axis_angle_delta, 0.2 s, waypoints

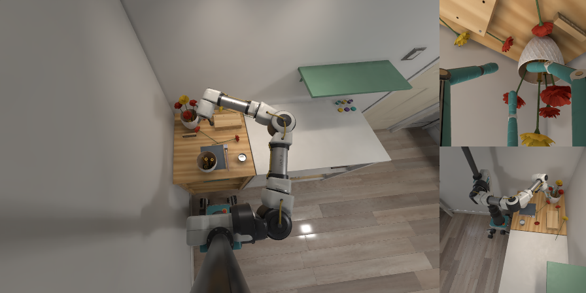R 702 66 1033, 55 13 -82, -7 99 12, 53, tips 0 -33 199, 28 16 199, -29 16 200. Base. Camera 71 -10 1853, 42 -3 -91, -8 -100 0

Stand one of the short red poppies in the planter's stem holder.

position: 4.4 0.2 -6.9; rotation: -0.46 0.75 0.48 1.6; gripper: 5.3; thumb: 0.0 0.0 0.0; index: 0.0 0.0 0.0; middle: 0.0 0.0 0.0
base: 0.0 0.0 0.0
